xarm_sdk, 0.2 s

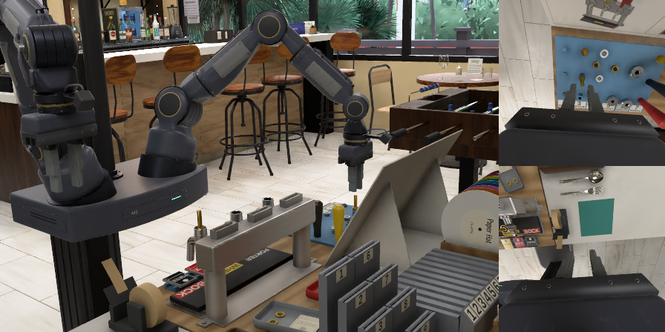R 431 -411 312, 0 0 -100, 0 -100 0, 30. L 480 457 89, 0 -1 -100, 0 -100 1, 21. Base. Camera 1292 -952 579, -63 74 -25, 77 64 -4
right.set_servo_cartesian([430.5, -410.9, 311.9, 179.8, 0.1, 0.1])
right.set_gripper_position(229)
left.set_servo_cartesian([480.0, 457.1, 89.5, 179.6, 0.1, 0.2])
left.set_gripper_position(160)
base.move(0.0, 0.0, 0.0)

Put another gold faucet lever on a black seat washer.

right.set_servo_cartesian([430.5, -411.1, 311.8, 179.8, 0.1, 0.1])
left.set_servo_cartesian([480.0, 456.8, 88.3, 179.9, 0.0, 0.2])
